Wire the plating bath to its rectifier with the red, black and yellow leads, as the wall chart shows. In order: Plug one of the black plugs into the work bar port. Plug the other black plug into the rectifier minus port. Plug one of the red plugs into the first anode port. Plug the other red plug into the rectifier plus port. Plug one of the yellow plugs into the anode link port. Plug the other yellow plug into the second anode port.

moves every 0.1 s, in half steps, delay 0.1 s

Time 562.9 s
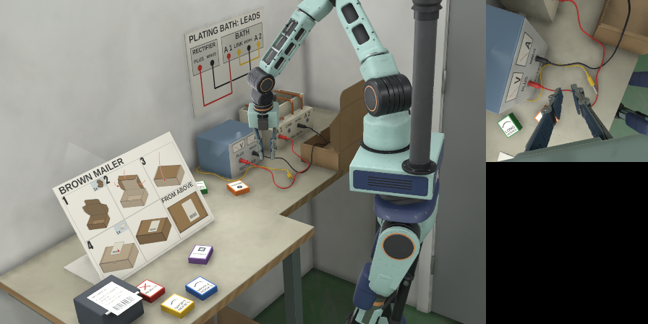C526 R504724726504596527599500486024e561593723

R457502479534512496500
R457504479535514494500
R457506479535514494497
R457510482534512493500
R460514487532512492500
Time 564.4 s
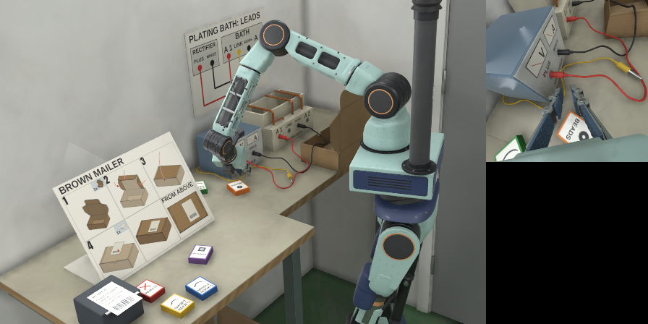C526 R485740728523570568595500468021e518622707

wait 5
R500500503
R499502507
R499504510503500500500
R500506511
R499504510
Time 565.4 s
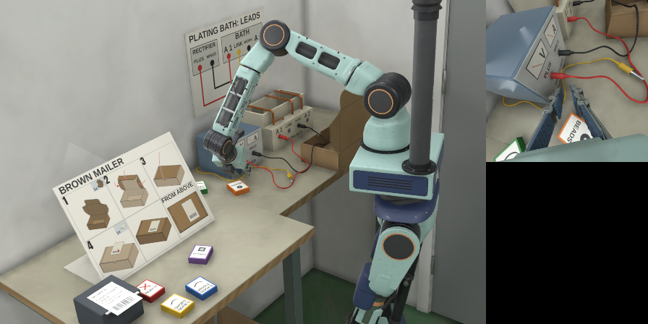C526 R485740729523569569595500468021e518623707

R499506510501500499500
R499508507
R500510503
R500508500
R500508500
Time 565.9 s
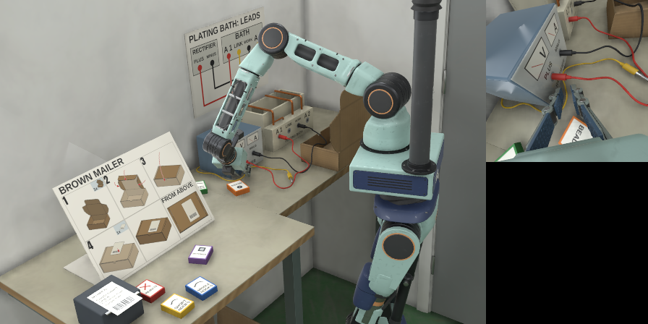C526 R485742731523568569595500468021e517625707

R500508500
R500506500
R500500500
hold
hold
